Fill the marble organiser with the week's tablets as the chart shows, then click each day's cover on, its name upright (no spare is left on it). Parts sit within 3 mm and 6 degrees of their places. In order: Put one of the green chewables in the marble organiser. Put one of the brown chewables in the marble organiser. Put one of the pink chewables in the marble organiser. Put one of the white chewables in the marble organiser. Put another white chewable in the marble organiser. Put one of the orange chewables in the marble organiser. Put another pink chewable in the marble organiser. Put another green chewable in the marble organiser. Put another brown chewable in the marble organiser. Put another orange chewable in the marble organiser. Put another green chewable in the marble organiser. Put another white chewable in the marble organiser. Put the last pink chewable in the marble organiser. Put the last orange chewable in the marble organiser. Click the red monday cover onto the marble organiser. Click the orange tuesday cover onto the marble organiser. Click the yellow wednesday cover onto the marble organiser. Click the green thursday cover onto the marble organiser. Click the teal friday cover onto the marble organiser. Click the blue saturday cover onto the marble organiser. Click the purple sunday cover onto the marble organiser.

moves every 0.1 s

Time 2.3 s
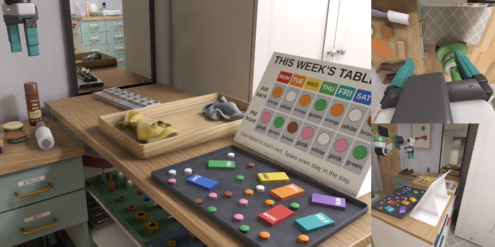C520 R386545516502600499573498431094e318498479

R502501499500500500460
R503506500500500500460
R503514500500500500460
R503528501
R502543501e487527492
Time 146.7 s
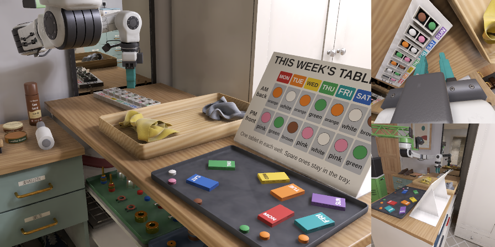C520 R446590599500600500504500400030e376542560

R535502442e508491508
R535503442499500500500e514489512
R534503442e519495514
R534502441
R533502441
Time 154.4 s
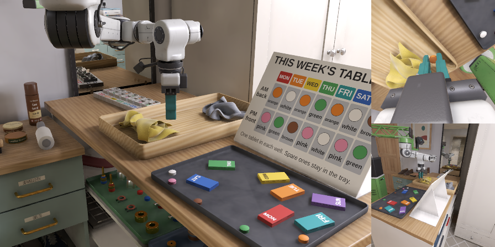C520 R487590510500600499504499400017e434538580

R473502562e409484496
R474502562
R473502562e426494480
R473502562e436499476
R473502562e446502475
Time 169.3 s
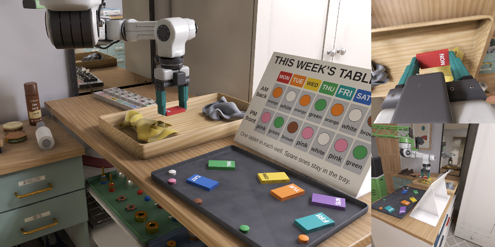C520 R486590528500600500423500436069e420538579

R470502557e429486487
R470502557e435486483
R470501557501499500500e443497479
R471502557
R471502557500499500500
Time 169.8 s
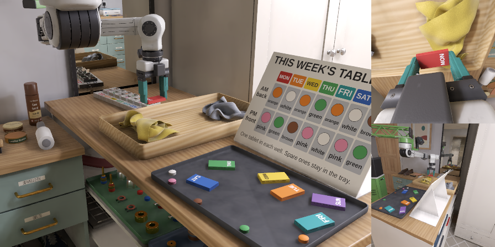C520 R469590558500600500424500435069e388536569

R470502557e466499480
R470501557e474499483
R470502557501499500500e479496486
R470502557e484496489
R470501557e489499492
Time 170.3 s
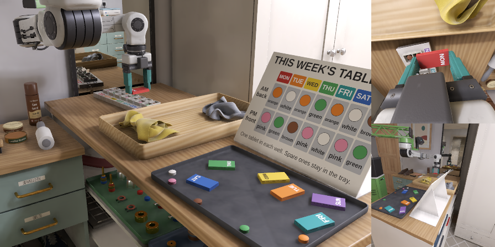C520 R453590587501600499425500434069e375536561

R470501557
R471502557500499501500
R471502558
R471502558501499500500
R471501558
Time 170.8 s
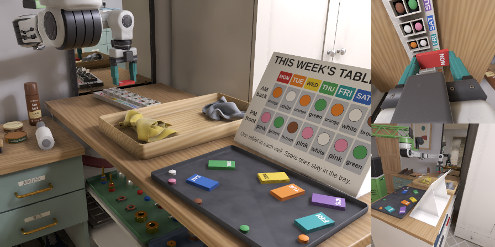C520 R436590617500600499426499433069e376536562

R471501557
R472502557
R474509554501499501500
R477516549e528503515
R483525538
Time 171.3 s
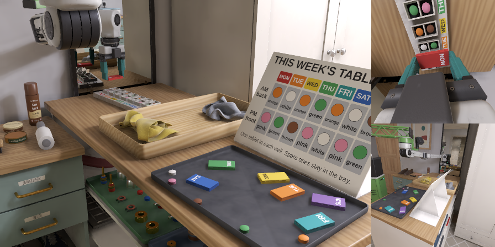C520 R422592642500600499426500432069e389536570

R489530526
R496528515
R501521507
R503512503
hold
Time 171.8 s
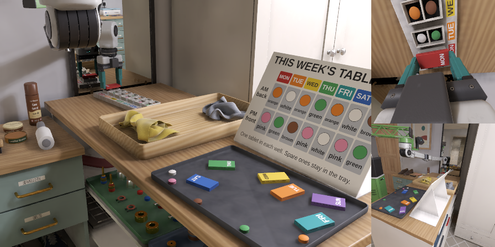C520 R417603651500600500426500432069e396540573

hold
hold
R501504502
R502506502
R502507501
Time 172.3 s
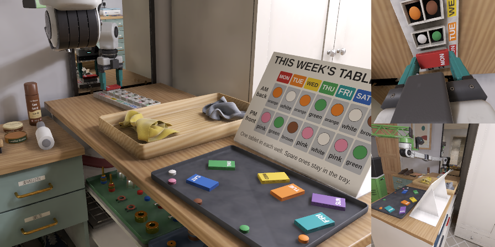C520 R417605651500600500426500432069e397541573

R501507501
R500507502
R500507502500499499500
hold
R501503501500500500500
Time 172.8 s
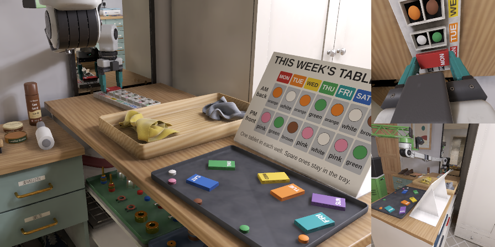C520 R417606651501600500427501432069e397542572

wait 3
R501506501
R501509501
R501511501
R501513501
hold
R501512501
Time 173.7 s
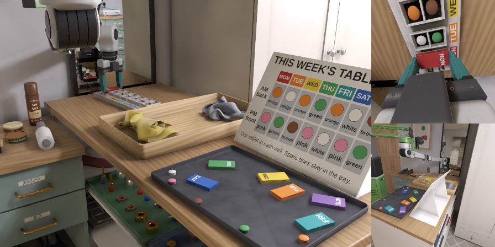C520 R417607651500600500427500432069e397542572

R501508501
R501504501
R501502501
R501501501
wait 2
R501503502
R501504502500500500510
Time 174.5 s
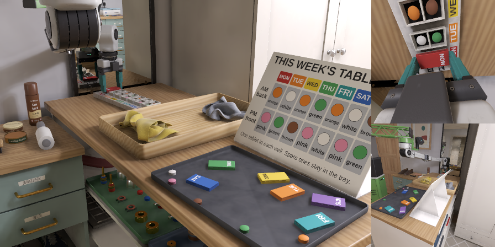C520 R417607651500600500427500432069e397542572

hold
R501505501
hold
hold
hold
hold
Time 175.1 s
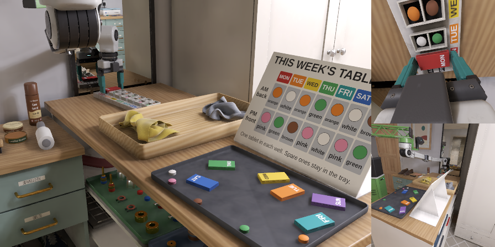C520 R417608651500600500427500432079e397543572

hold
hold
hold
R500502502
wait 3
R501491501
R502477500499500500503
R506465494
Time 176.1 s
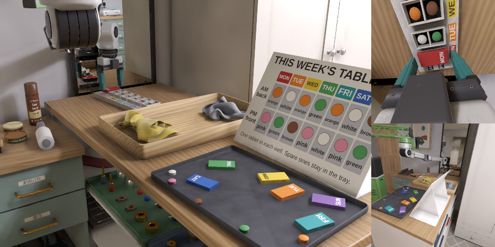C520 R417603651500600500427500432079e396540572

R511463485e475480492
R519472473500501500500
R527486462500502500500
R533497453
R535501449499502500500e478505486
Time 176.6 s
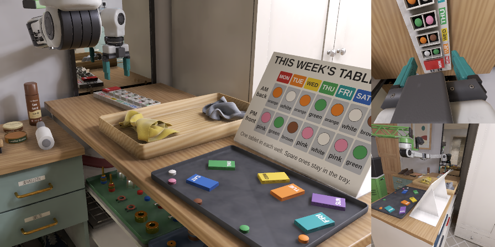C520 R428590635500600501425501433082e384538567

R536502447
R537502447499502500500
R537503447
R537503447499502499500e496506496
R537503447499502499500
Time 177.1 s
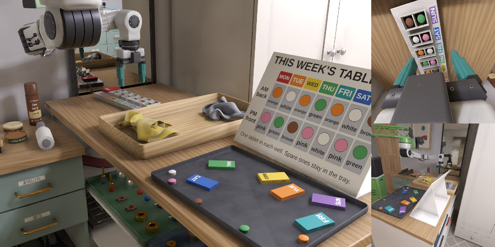C520 R445590610500600501424500436082e379543563

R537503447499502500500
R538503447499502500500e510493508
R537502448499502500500e512487511
R537502447e519492513
R538503447499502500500e525502514
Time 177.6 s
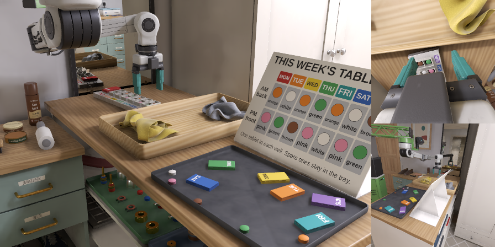C520 R466590579500600501421501438082e386542567

R537502447499502500500e532504515
R536502448499502500500e537499517
R536502448499502500500e544486519
R537502447499502500500e550485519
R537501447499502499500e556492515
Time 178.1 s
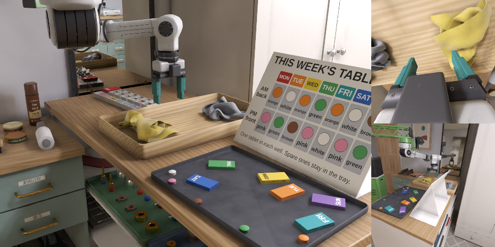C520 R485590551500600501419500441082e408540576

R536502448499502499500
R536502448499502500500
R536502448500502500500
R536502448500502500500
R536501448
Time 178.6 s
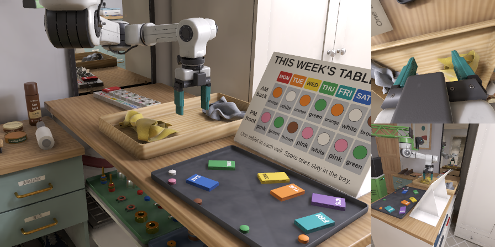C520 R504590523500600500417500444082e443543578

R537501448499502500500e573498482
R536502448e571496476
R536502448500502499500e568496471
R536502448500502499500e564496466
R536501448e560495462
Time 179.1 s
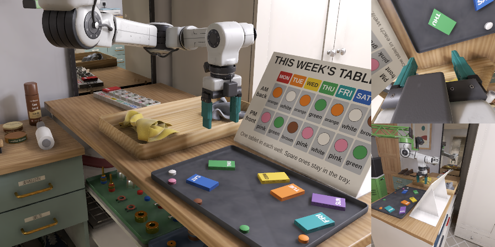C520 R523590495500600500415500447082e479543565

R536501448499502500500e556495457
R536501448e551495455
R536501448500502499500e547492452
R537502448500502499500e542491451
R536503449499502499500
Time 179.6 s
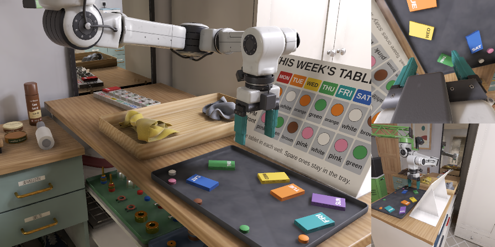C520 R540590470500600501414500449082e505541541

R534510452499502500500
R531519457
R524529467500501499500
R517535479500501499500
R509533491e503510486
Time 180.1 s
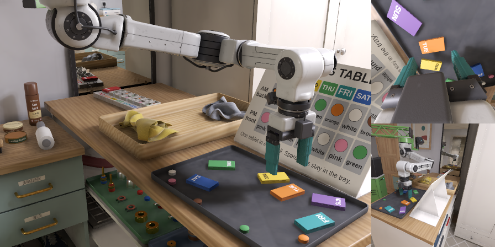C520 R556600447499600500413500452082e516545519

R504526498e500506495
R502515502
hold
hold
R500501501
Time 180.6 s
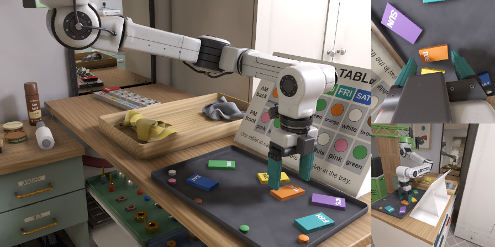C520 R557607446500600500412500452082e515548518

hold
R500506501
R500516500
R499520500500501500495
R499515500
R500508501
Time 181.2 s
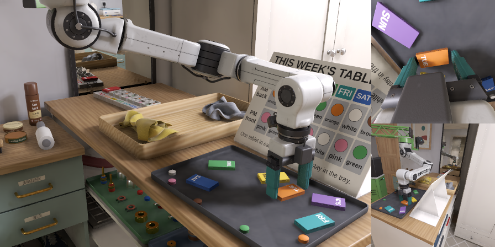C520 R556613446500600500412500453082e515551518

R501504501
hold
hold
R500502501499500500460
R500502501499500500460
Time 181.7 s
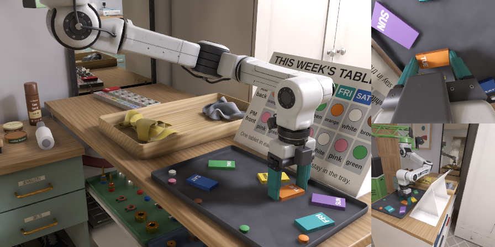C520 R556613446500600500412500453073e514551518

R501502501500500500460
R501502501500500500490
R501502501500500500490
R500502501500500500490
hold
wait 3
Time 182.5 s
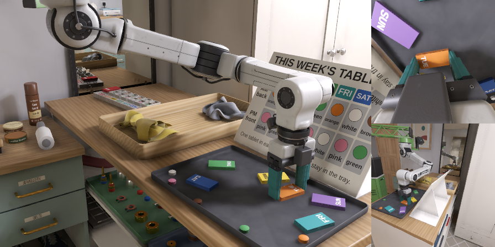C520 R556613446500600500412500453069e514551518

R501489501
R500476502500499500500
R496461509500496500500e503476511
R489454517500492500500e499473521
R481458530500485501500e492478531
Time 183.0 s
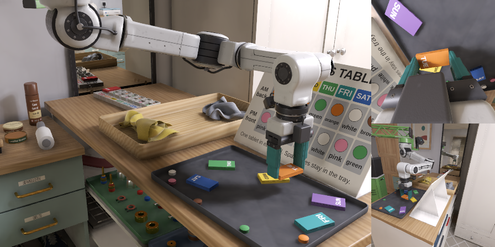C520 R554598449501600500415501447069e515544523

R474470541500480501500e483488541
R469486550500476501500e475498546
R466496554500474501500e468504548
R465501555500474501500e462505549
R465503555500474501500e459491550
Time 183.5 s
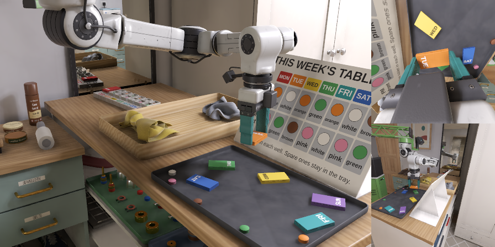C520 R538590474501600500444500417069e499544547

R464503555500473501500e455487548
R464502556500473501500e450494543
R465502556500473501500e445502538
R465503555500473501500e441502534
R465503555500473501500e438499530
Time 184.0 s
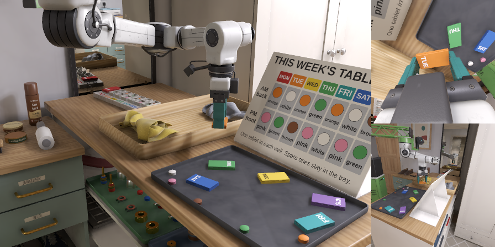C520 R519590502501600500489500401069e471543570

R465502555500473501500
R465502555500473500500e431493521
R465502555500474500500e429482517
R465502555500474501500e430481511
R465502555500474501500e431489503
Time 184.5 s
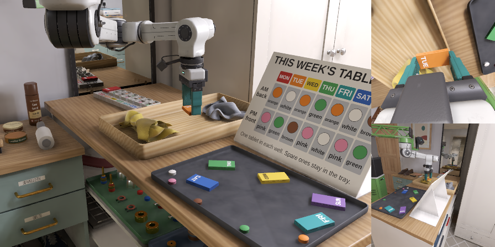C520 R500590531500600500537500407069e433539579

R465502555500473500500e433495496
R466502555500473500500e435496492
R466502554500474501500e441495489
R465502554500474501500e447494486
R465502555500474500500e453494484
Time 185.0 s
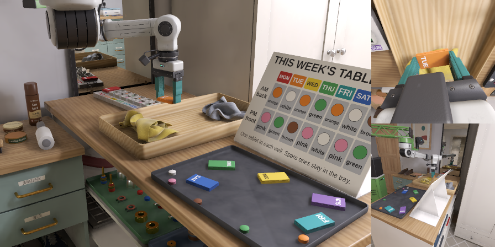C520 R481590559500600499576499436069e400539574

R466502555500474500500
R466501555501473500500
R466502554501473501500
R465502554500474501500e475493487
R465502554500474500500e480492489
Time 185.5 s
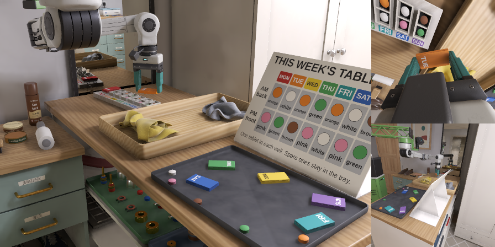C520 R462590587500600499598500479069e383538566

R465502555501473500500e484493491
R466502555501474500500e491495495
R466501555500474500500e494494497
R466502555500474500500e498493500
R467502555501473501500e503493503
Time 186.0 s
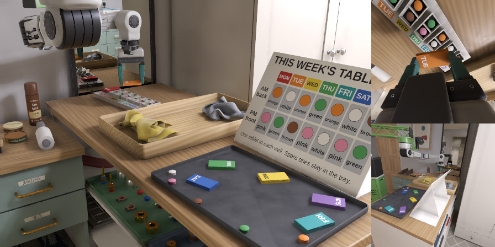C520 R443590615501600499596500527069e380537564

R467503554501474501500e506492505
R469509551501476500500
R472516547501478500500
R480525536501483501500
R487530525501489501500
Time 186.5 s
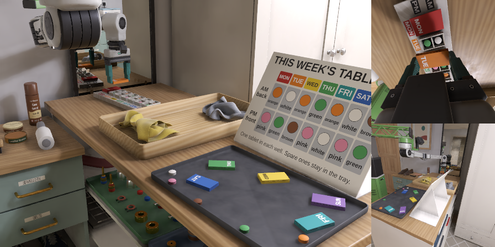C520 R427596639501600499577500564069e387538569

R494528514501494500500
R499521506501498500500
R502512502
hold
R501502501
